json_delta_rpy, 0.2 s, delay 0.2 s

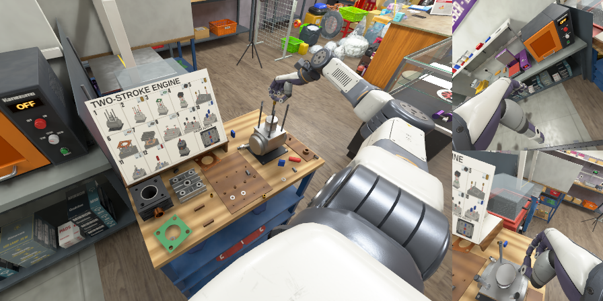R 475 -679 228, 9 36 -93, 98 -20 1, 0, tips 17 36 105, 19 55 107, 7 43 66, -10 40 58, -21 40 53. L 394 469 515, 0 0 -100, -100 0 0, 96, tips 15 12 123, 21 -106 124, 4 -106 125, -13 -107 122, -28 -104 102. Base. Head -44 47. Camera 106 -53 686, 49 -48 -73, -70 -72 0

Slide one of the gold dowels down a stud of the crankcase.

{"right": {"position": {"x": 0.0, "y": -0.5, "z": -9.7}, "thumb": {"thumb_x": 0.5, "thumb_y": 4.3, "thumb_z": -2.4}, "index": {"index_x": 1.4, "index_y": -4.1, "index_z": -2.1}}, "left": {"position": {"x": -3.5, "y": 4.5, "z": -1.9}, "rotation": {"roll": -0.2, "pitch": -0.1, "yaw": 0.0}}}
